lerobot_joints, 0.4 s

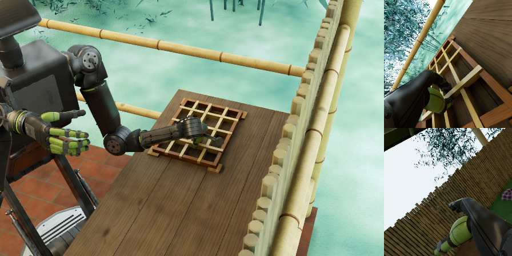R joints 61 20 -30 138 20 -89 117, 449 -26 1297, 49 86 -11, 87 -47 15, 96, tips 15 -12 123, 21 106 124, 4 106 125, -13 107 122, -28 104 102. L joints 21 -1 33 97 -59 -111 55, 316 472 808, -26 -6 -96, 41 -91 -5, 6, tips 15 -36 123, 23 -57 125, 6 -57 124, -10 -40 59, -19 -35 60. Torso joints 428. Base. Camera 1230 -379 1998, -55 50 -66, 69 72 -3
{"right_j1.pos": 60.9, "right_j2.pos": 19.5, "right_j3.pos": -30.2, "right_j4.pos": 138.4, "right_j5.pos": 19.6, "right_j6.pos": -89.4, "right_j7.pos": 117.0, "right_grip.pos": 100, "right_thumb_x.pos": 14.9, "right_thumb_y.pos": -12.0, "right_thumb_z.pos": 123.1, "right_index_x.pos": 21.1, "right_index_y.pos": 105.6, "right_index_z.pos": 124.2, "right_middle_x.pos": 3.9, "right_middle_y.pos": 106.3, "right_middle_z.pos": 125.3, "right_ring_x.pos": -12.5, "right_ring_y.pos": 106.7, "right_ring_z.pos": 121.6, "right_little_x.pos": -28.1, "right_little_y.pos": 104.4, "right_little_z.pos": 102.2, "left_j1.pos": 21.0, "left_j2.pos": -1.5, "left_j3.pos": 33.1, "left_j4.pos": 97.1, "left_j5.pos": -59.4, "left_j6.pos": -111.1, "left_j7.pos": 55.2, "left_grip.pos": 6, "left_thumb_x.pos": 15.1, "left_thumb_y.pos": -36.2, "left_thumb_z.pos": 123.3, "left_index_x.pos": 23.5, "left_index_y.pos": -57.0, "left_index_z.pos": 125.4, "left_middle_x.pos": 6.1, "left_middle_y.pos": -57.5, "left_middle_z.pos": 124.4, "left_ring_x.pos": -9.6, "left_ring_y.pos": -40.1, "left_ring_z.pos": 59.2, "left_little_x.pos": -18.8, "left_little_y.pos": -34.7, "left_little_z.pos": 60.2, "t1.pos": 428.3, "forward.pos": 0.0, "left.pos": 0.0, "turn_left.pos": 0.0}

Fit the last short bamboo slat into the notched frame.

{"right_j1.pos": 60.9, "right_j2.pos": 19.5, "right_j3.pos": -30.2, "right_j4.pos": 138.4, "right_j5.pos": 19.6, "right_j6.pos": -89.4, "right_j7.pos": 117.0, "right_grip.pos": 100, "right_thumb_x.pos": 14.9, "right_thumb_y.pos": -12.0, "right_thumb_z.pos": 123.1, "right_index_x.pos": 21.1, "right_index_y.pos": 105.6, "right_index_z.pos": 124.2, "right_middle_x.pos": 3.9, "right_middle_y.pos": 106.3, "right_middle_z.pos": 125.3, "right_ring_x.pos": -12.6, "right_ring_y.pos": 106.7, "right_ring_z.pos": 121.6, "right_little_x.pos": -28.2, "right_little_y.pos": 104.3, "right_little_z.pos": 102.2, "left_j1.pos": 20.5, "left_j2.pos": -1.8, "left_j3.pos": 33.4, "left_j4.pos": 96.1, "left_j5.pos": -59.0, "left_j6.pos": -110.0, "left_j7.pos": 56.4, "left_grip.pos": 0, "left_thumb_x.pos": 18.6, "left_thumb_y.pos": -62.2, "left_thumb_z.pos": 111.4, "left_index_x.pos": 21.0, "left_index_y.pos": -41.8, "left_index_z.pos": 119.2, "left_middle_x.pos": 5.3, "left_middle_y.pos": -44.8, "left_middle_z.pos": 117.6, "left_ring_x.pos": -9.8, "left_ring_y.pos": -40.2, "left_ring_z.pos": 58.6, "left_little_x.pos": -17.9, "left_little_y.pos": -34.9, "left_little_z.pos": 60.6, "t1.pos": 428.3, "forward.pos": 0.0, "left.pos": 0.0, "turn_left.pos": 0.0}
